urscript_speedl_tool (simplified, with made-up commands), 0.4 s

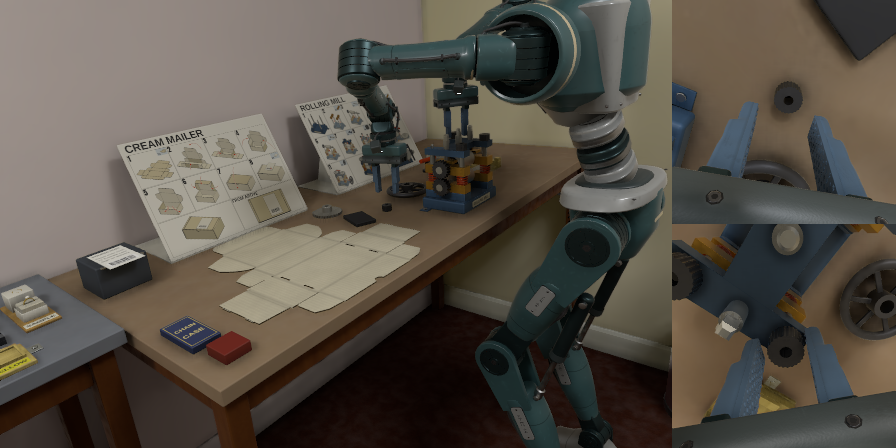R 305 291 1452, 0 100 1, -99 0 -12, 33. L 97 408 1369, 0 100 -1, -85 1 52, 41. Base. Camera 471, -4 34 94, 99 10 0

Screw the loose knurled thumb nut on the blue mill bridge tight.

right: speedl(in_tool([0.000, 0.000, 0.000, -0.01, 0.00, -2.25]), a=5)
right: rq_move(178)
left: speedl(in_tool([0.000, 0.000, 0.000, 0.00, 0.00, 0.00]), a=5)
left: rq_move(160)
set_base([0.000, 0.000, 0.000])
